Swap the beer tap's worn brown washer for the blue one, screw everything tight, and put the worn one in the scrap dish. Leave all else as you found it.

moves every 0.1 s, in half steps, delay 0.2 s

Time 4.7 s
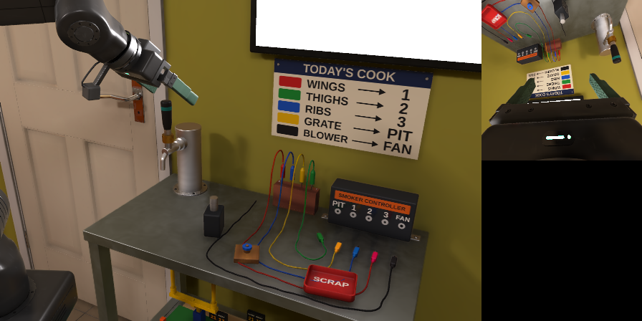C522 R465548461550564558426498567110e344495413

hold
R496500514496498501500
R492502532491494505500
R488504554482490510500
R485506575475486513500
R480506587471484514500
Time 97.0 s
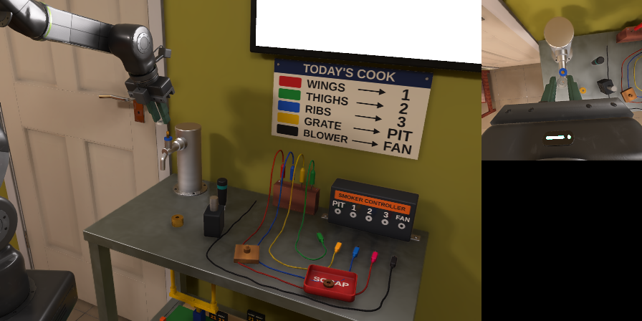C522 R449583528519591536588500453021e385493442

R497512497
hold
hold
hold
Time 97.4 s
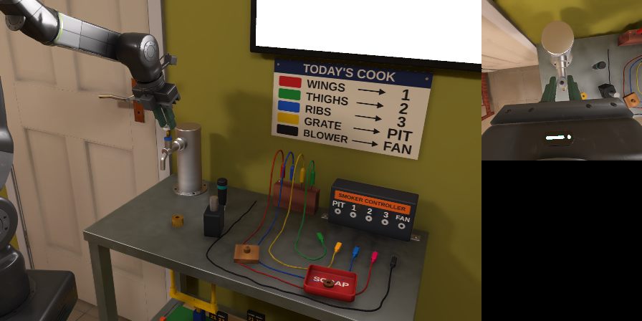C522 R450587529520591537588500453021e385493444

R500504500
R501508502501500502500
R501512502
R500514500
R497518499
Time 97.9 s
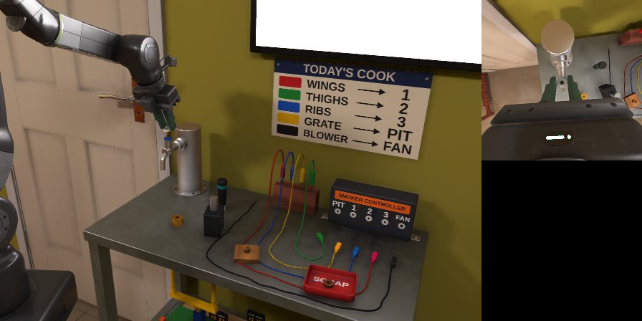C522 R450589530519591537588500453021e386493445

R497520499
R499516498
R500508500
hold
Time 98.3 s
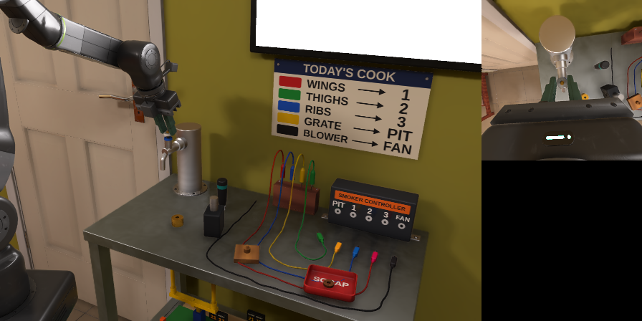C522 R450592530519591537588501453021e387494446

hold
R499500498500500500513
hold
hold
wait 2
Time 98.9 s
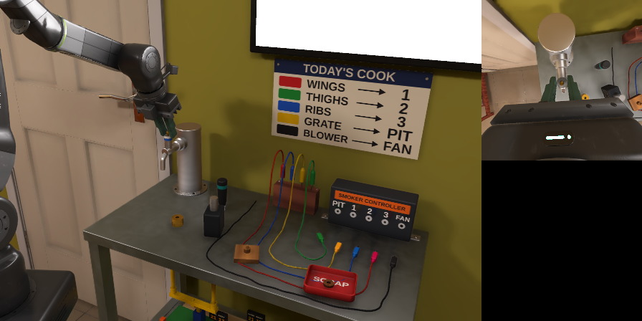C522 R450593530519591537588501453021e387494447

R498500501
hold
hold
hold
hold
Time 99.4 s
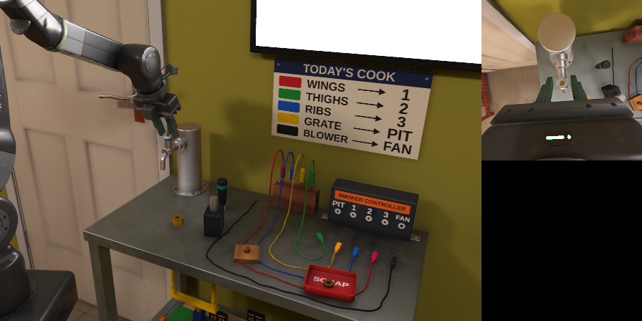C522 R450594530519591537588501453034e387494447

R499474498
R500452494497498499515
R506450473492486494500
R512468452484470490500
R515510438475452489500
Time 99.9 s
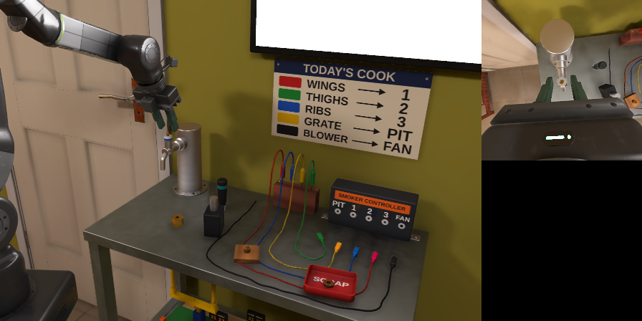C522 R450587529519591536589499455034e386493445

R516552434467440490500
R515578438466436492500
R512586446469436495500
R509590451473438501500
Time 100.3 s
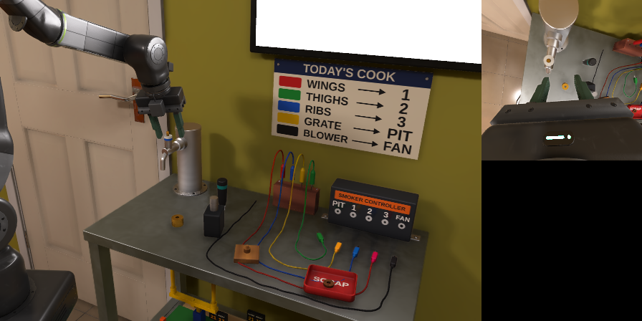C522 R454592516515596524599487492049e387493442

R508592455475440502500
R508592455478442505500
R507588458481442506500
R506586462485446505500
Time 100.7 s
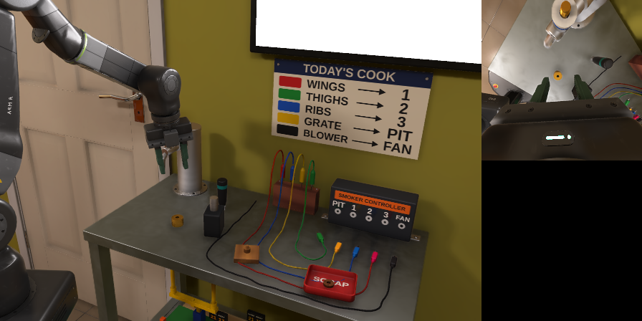C522 R456612506507599509592490539049e395496451

R506578466489454504500
R503560478493472504500
R501538489
R499518498
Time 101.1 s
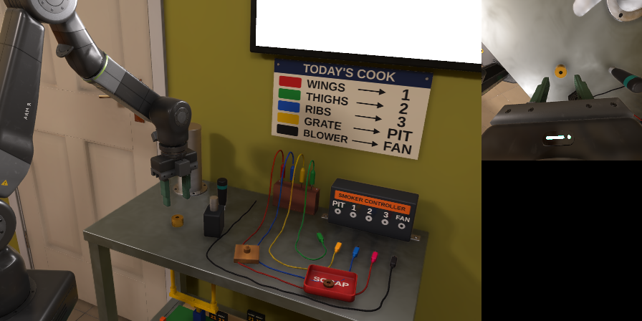C522 R458630498500600500572500570049e405502461

R497508499499500498500
hold
hold
R498498501
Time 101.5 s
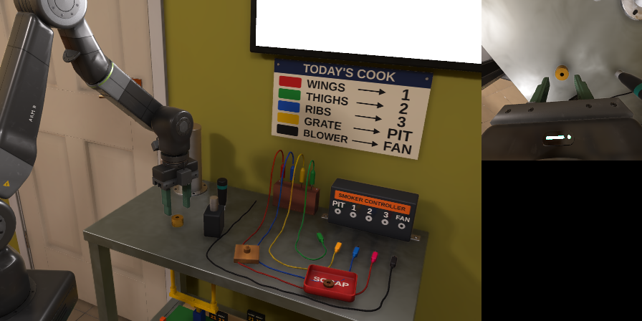C522 R458634497500600499570501571049e409505464

hold
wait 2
R498518501502500499500
R496538501
R496544501
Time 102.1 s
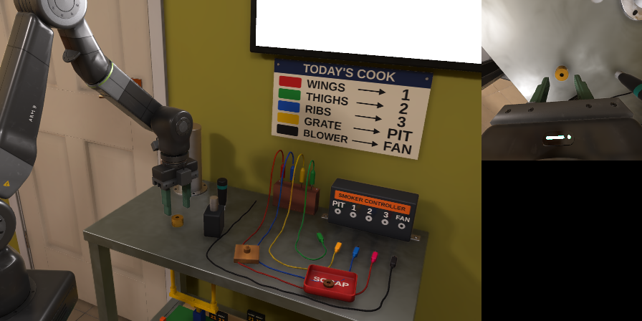C522 R458635498500600500570500571049e409505464

R497534499
R497522499
R497510499
hold
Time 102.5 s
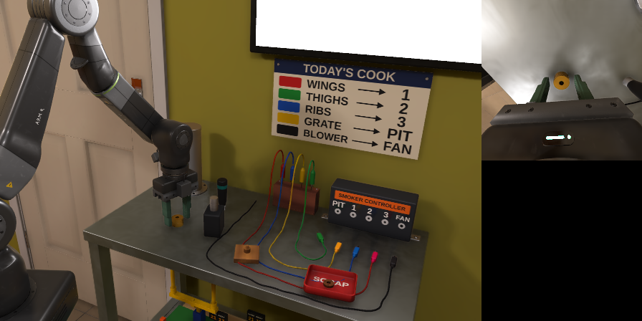C522 R458643498500600500570500571049e412508469

hold
R499498498
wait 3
R499498498500500500460
R499498498500500500460
R499500498500500500460
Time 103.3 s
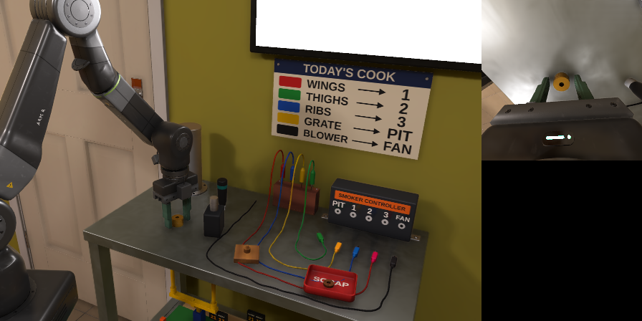C522 R458644498500600500570500571049e413509470

R497500499500500500463
hold
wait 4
R497490499
R497476499500498500500
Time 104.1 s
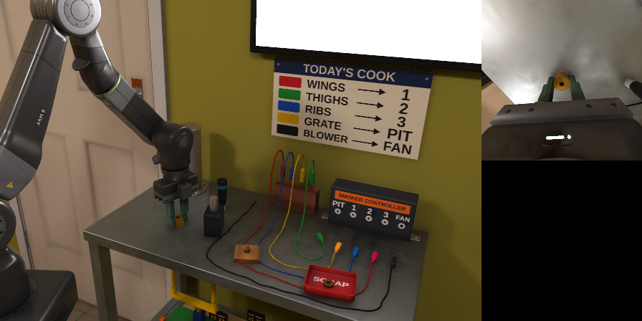C522 R458644498500600500570500571029e413509470

R498446501502486499500
R499420503502474499500
R497400505500458500500
R496394508500444500500
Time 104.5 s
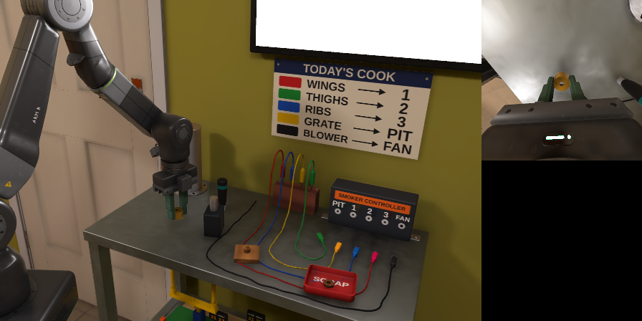C522 R458636498500600501565499576029e410506466

R496390508500438500500
R496390508500438500500
R495392510500438500500
R493394517500434500500
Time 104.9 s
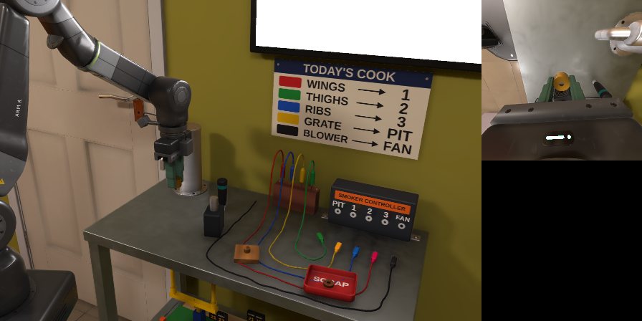C522 R457613500500600501530499596029e401499455

R490396528500430500500
R487404542500426500500
R481428563500424500500
R474452582500424500500
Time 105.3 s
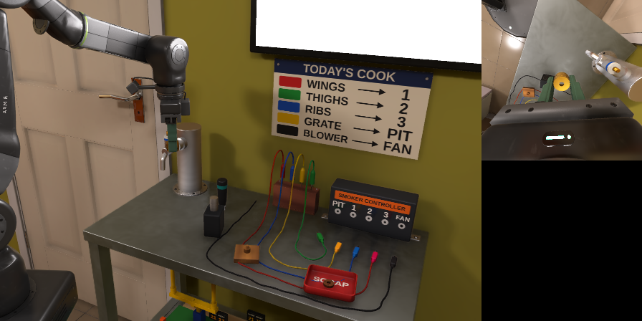C522 R456591505500600501480500598029e393495448

R472482594500430500500
R473504591500442500500
R480522561500464500500
R490528527502484499500
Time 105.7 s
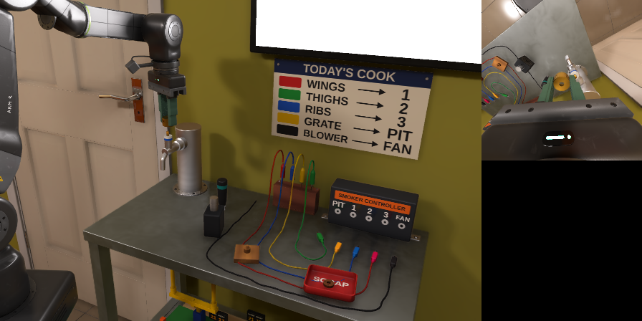C522 R450583525500600500429500571029e393498457

R497522505
R497512499
R497504499500500500500
hold
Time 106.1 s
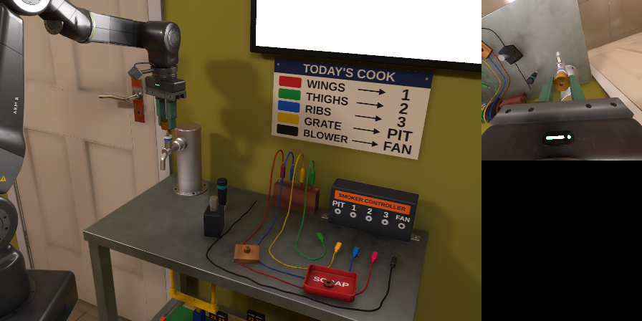C522 R449588529500600500424500565029e394499460

R499498498
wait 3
R499506496
R499512496
R499516498
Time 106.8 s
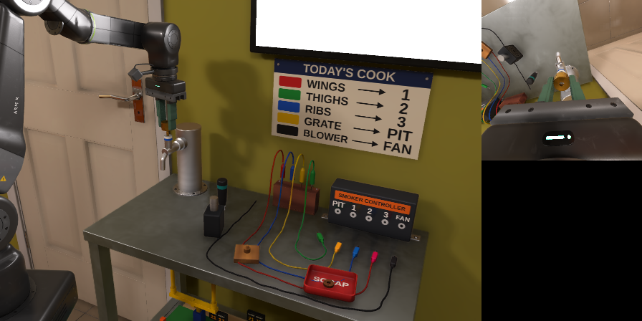C522 R449588529500600500424500565029e394499460

R497518499
R497518499
R499516498
R499516498
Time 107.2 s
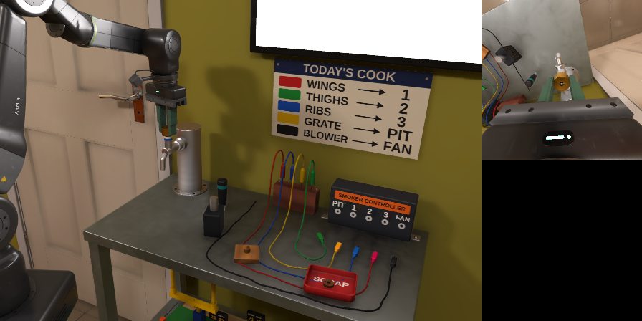C522 R449592528500600500424500565029e395500461

R497516497
R497512499
hold
R497504499
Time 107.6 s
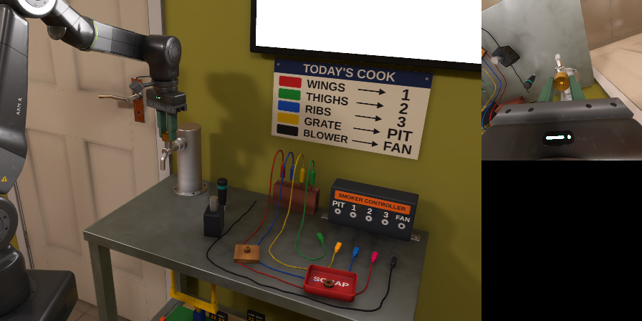C522 R449596528500600500424500565029e395500462

hold
hold
R497504499501546502500
R497504499500592500500
R497504499500612500500
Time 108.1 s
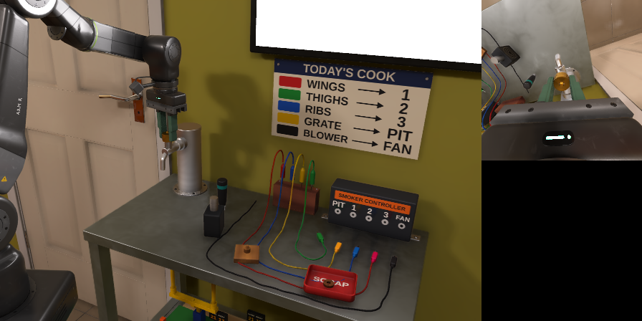C522 R449596528500600500424500565029e395500463

R497504499501614502500
R497504499500614500500
R497504499500614500500
R497504499500614500500
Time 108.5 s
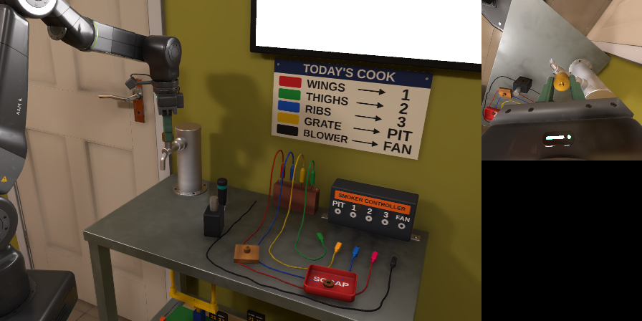C522 R449596528500600500488500599029e396500463

R497504499500614500500
R497504499500614500500
R498504501500614500500
R498504501500614500500
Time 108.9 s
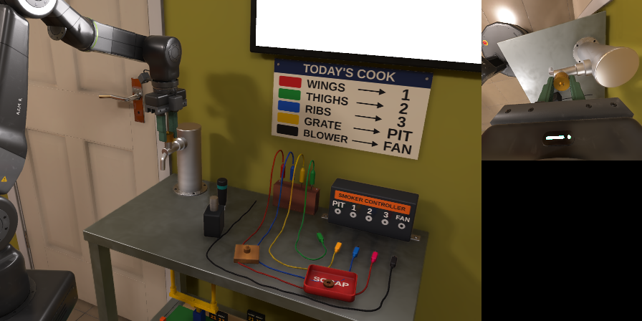C522 R449596528500600500566500576029e396500463

R498504501500614500500
R498504501500614500500
R498504501500614500500
R500504500500614500500
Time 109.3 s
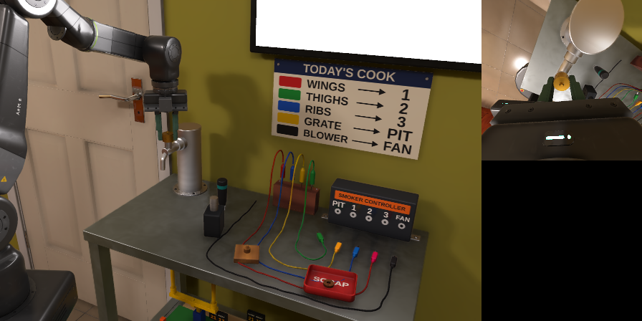C522 R449596528500600500600500502029e396500463

R500504500500614500500
R500504500500614500500
R500504500500614500500
R500504500500614500500
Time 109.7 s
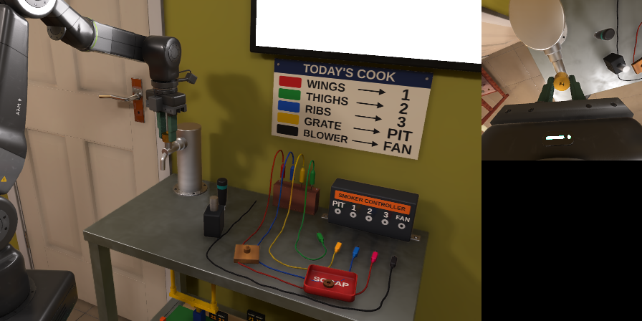C522 R449596528500600500569500427029e395500463

R500504500500612500500
R500504500500614500500
R499504498500614500500
R499504498500614500500
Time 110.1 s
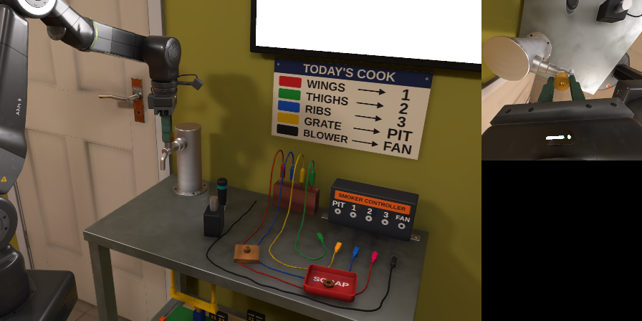C522 R449596528500600500493500400029e395500463

R499504498500614500500
R499504498500614500500
R499504498500614500500
R499504498500614500500
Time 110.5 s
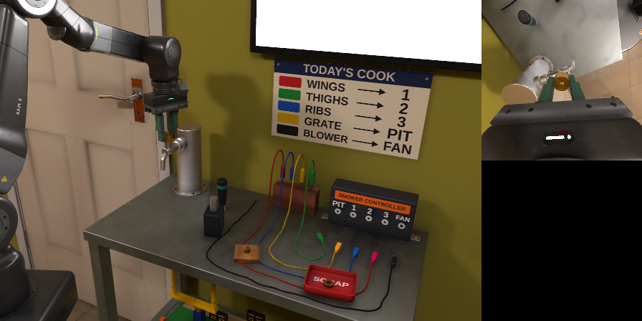C522 R449596529500600500415500447029e395500463

R499504498500606500500
R499504498500568500500
hold
hold
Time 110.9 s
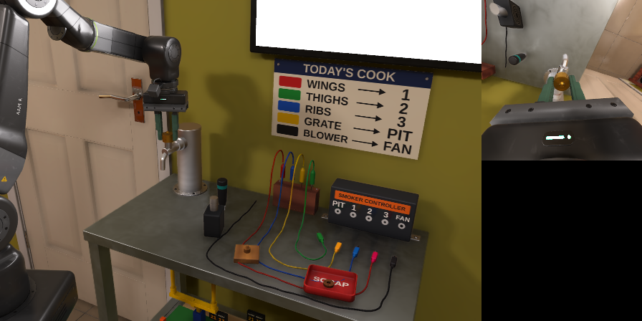C522 R449596529500600500401500515029e396500463

hold
R499504498500502500512
hold
hold
hold
